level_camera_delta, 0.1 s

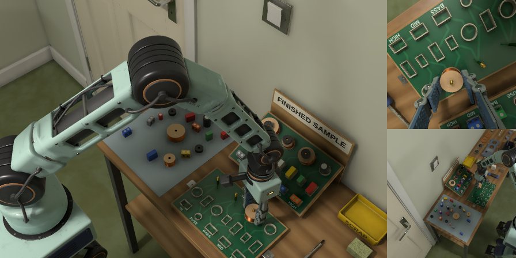R 144 1086 615, 0 100 0, -45 0 89, 43. Base. Camera 1131, -1 77 63, 100 1 0

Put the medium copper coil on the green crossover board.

R500500500500500500510 B500500500
